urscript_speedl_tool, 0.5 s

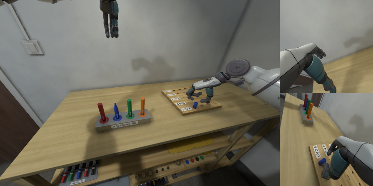R 364 353 486, 0 100 -1, -87 1 50, 20, tips 24 30 133, 25 86 135, 8 54 93. L -136 -14 555, 0 100 0, 41 0 -91, 119, tips 22 14 152, 30 -130 154, 6 -130 154. Base. Camera 1263, 0 52 86, 100 0 0

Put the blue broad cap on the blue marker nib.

speedl(in_tool([0.007, 0.001, 0.044, 0.00, 0.00, 0.00]), a=5) # right
rq_move(234) # right
set_thumb([0.000, 0.008, 0.000]) # right
set_index([0.002, -0.016, 0.000]) # right
set_middle([0.000, 0.000, 0.000]) # right
speedl(in_tool([0.000, 0.000, 0.000, 0.00, 0.00, 0.00]), a=5) # left
rq_move(0) # left
set_thumb([0.000, 0.000, 0.000]) # left
set_index([0.000, 0.000, 0.000]) # left
set_middle([0.000, 0.000, 0.000]) # left
set_base([0.000, 0.000, 0.000])
